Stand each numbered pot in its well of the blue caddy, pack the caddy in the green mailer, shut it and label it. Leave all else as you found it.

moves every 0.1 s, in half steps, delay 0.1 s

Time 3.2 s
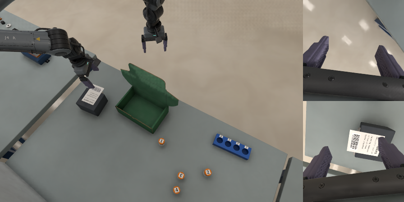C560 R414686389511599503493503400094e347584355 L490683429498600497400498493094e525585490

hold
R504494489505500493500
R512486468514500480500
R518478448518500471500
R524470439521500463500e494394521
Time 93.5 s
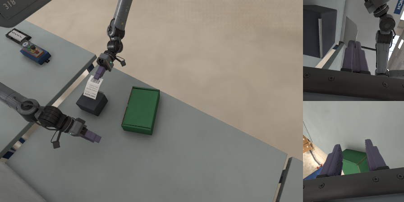C560 R424701315566572478432569524046e310635365 L415692393461513409495401488000e468621492

L590482456515490497500e537466497
L592496452515490495500
L597502451518490493500
L599502451517490495500
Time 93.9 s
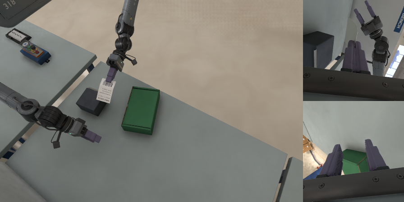C560 R424701315566572478432569524046e310634365 L435689383469526409492403475000e477613492

L598502453517490495500
L596502453518490493500
L598502453518490493500e532478469
L598504453520490493500
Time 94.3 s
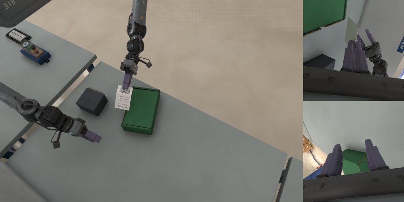C560 R424701315566572478432569524046e310634365 L456689373477539411491408462000e483608488

L592502456520490493500
L555502476513492496500
L516502493
L498502502502500500500
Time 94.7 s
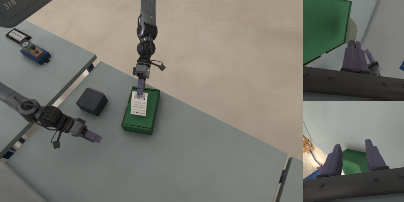C560 R424701315566572478432569524046e310635365 L472690365484550415491413451000e489604482

hold
hold
L498532502
L497562504504500499500
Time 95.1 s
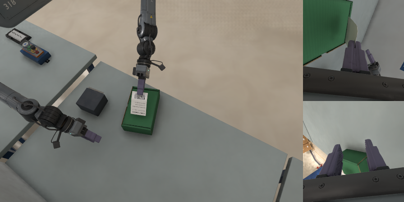C560 R424701315566572478432569524046e310635365 L472690365484550415491413451000e489604482

L499568514517500497500
L503560525527500495500
L506552521532500494500
L502544511530500493500
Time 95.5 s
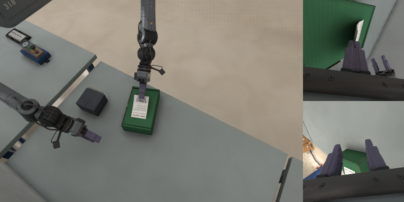C560 R424701315566572478432569524046e310635365 L472705369485562423488422439000e487608477

L499524504517500495500
hold
L502502502502500500500
hold
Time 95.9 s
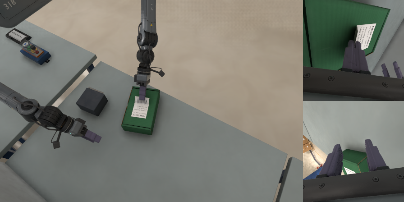C560 R424701315566572478432569524046e310635365 L472709370487571430486429431000e488608474

hold
L500496492515500497540
L497490485531500496540e523478455
L496490479536500494540e524478439
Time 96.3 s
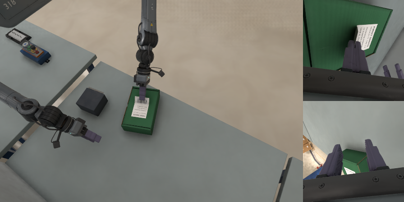C560 R424701315566572478432569524046e310635365 L472709369488576437486435425000e489607472

L497494481536500492540e517484432
L497502493538500493534
L500506500538500493500
L502508502538500493500
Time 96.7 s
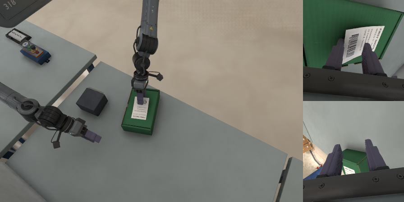C560 R424701315566572478432569524046e310635365 L472708367492591460483459410040e493604458

L502510502538500493500
L501510504538500493500
L501510506536500492500
L500514508534500494500
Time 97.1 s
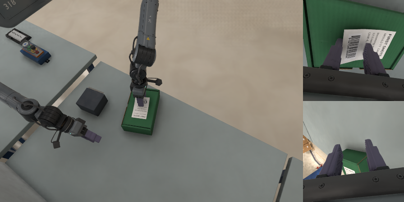C560 R424701315566572478432569524046e310635365 L472710368498599487481487403043e491603441

L500514510529500495500
L501514506519500495500
L501516504
hold
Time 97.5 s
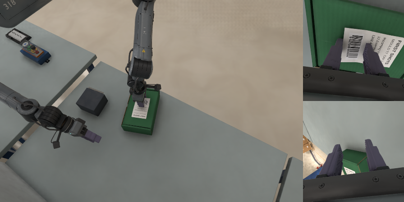C560 R424701315566572478432569524046e310635365 L472713369501600505481505402042e486604427

hold
L499510504
hold
L499510506502500500528
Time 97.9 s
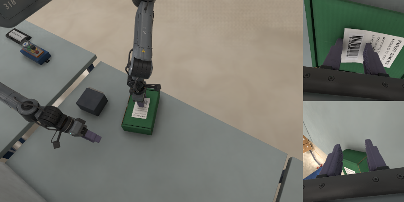C560 R424701315566572478432569524046e310635365 L472713369501600504481505402042e485604427

L502510511
L503508519
L503508525
L504508523
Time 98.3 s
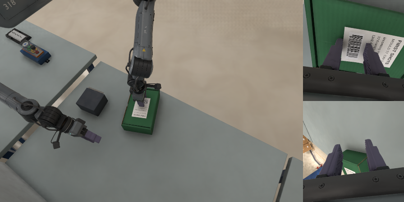C560 R424701315566572478432569524046e310635365 L473713371502600504481504402045e486604428

L500508512
hold
hold
hold
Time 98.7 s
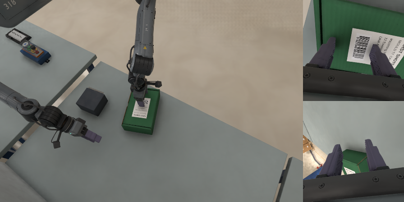C560 R424701315566572478432569524046e310635365 L473713373502600504481505402070e487604430

hold
L496508501502500502500
hold
hold
L496496499
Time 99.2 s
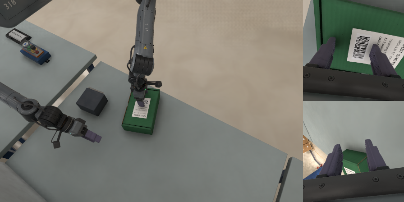C560 R424701315566572478432569524046e310635365 L473713373501600504481504402070e487604431

L494486501
L476488500
L462498499
L467512500
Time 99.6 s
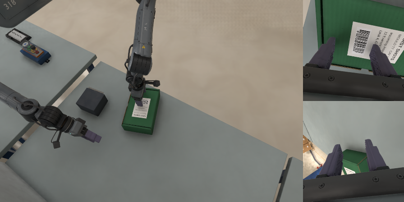C560 R424701315566572478432569524046e310635365 L470711373501600505481505402070e488604430

L490518500
L502514500
L500504500
L500494500
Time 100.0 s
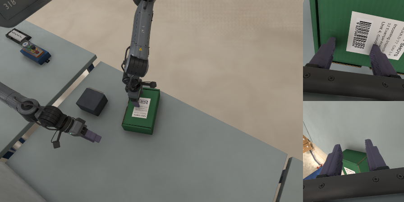C560 R424701315566572478432569524046e310635365 L467713373501600505481505402070e486605430

L501482494
L500484459496498501500
L499496429489500502500
L498516447
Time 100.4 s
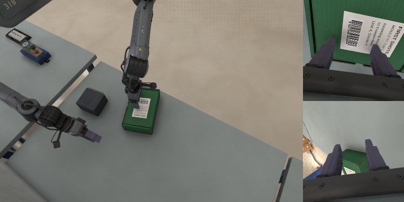C560 R424701315566572478432569524046e310635365 L467711367500600502482502402070e486605428

L499532484498500500500
L500526502
L499512504
L499500504e506492501
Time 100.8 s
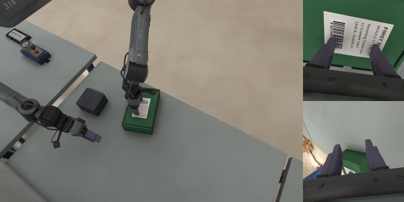C560 R424701315566572478432569524046e310635365 L467714362500600500481500402070e482606423

L506486503
L533484496
L557494488
L542512492
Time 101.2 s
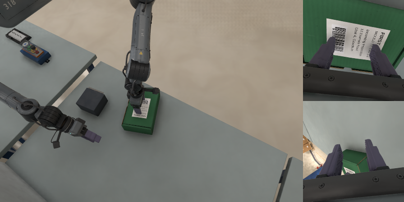C560 R424701315566572478432569524046e310635365 L472712362500600500482500402070e484604423

L513526496
L498520502
L498514502
L498500502
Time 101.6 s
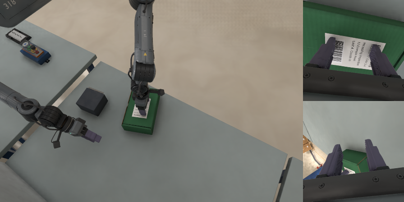C560 R424701315566572478432569524046e310634365 L476713361501600500482500402070e483603422

L499488508
L511486539506500501500
L526494566511500498500
L519508550
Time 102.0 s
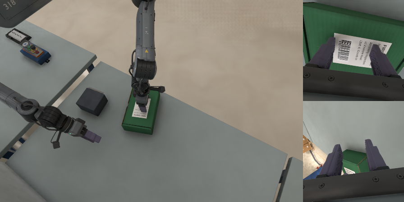C560 R424701315566572478432569524046e310635365 L477711366500600503482503402070e486603425

L505516517502500500500
L498512500
hold
hold
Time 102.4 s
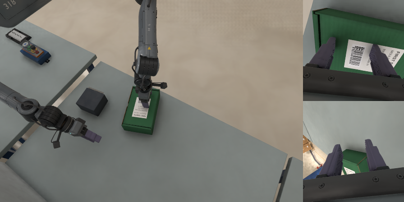C560 R424701315566572478432569524046e310635365 L479713371501600504482504402070e487603429

L498476502498500500500
L497446506491500502500
L497432516477500506500
L493434529462500507500
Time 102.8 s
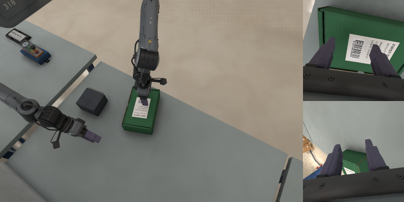C560 R424701315566572478432569524046e310635365 L479705371500600498481498402070e491600433

L487432536453500510500
L486430534451500511500
L488430532449500511500
L488434530451500509500
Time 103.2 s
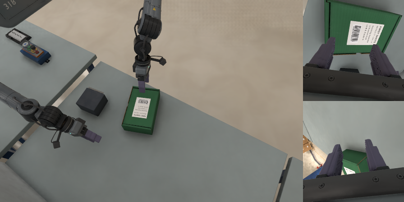C560 R424701315566572478432569524046e310635365 L476690379493593464483464408070e498594466

L492458521470500507500
L499484506
L501498496496500501500
Le502494498
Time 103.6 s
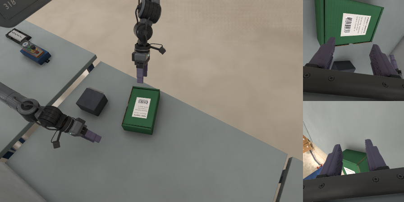C560 R424701315566572478432569524046e310635365 L475682382490585448484447417070e495590485

L500502502
hold
hold
hold
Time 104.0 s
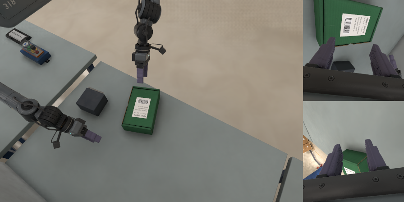C560 R424701315566572478432569524046e310634365 L475682382490585448485447417070e495589485

hold
hold
hold
hold
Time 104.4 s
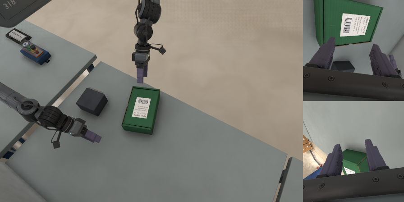C560 R424701315566572478432569524046e310634365 L475682383490585448485447417070e495589485

hold
hold
hold
hold
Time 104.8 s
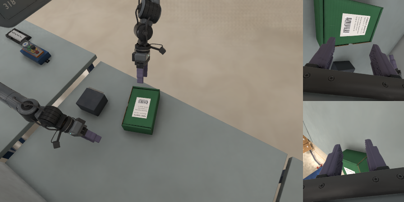C560 R424701315566572478432569524046e310634365 L475682383490585448485447417070e495589485

done
